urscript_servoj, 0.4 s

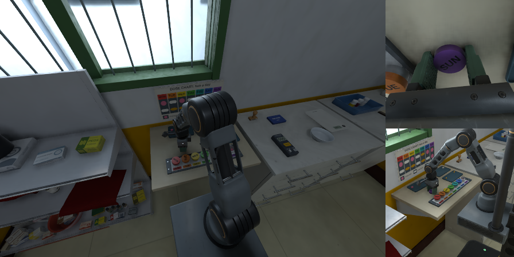R joints -8 28 113 0 39 -69, 472 58 14, 0 0 -100, 97 -24 0, 45. Torso joints 480. Base. Camera 16 142 649, 66 -21 -72, -30 -95 0
servoj([-0.1376, 0.4917, 1.9806, 0.0058, 0.6728, -1.1982])
rq_move(132)
set_torso([0.480])
set_base([0.000, 0.000, 0.0000])

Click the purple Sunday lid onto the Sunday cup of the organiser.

servoj([-0.1248, 0.4251, 1.9836, 0.0055, 0.7366, -1.2106])
rq_move(159)
set_base([0.000, 0.000, 0.0002])
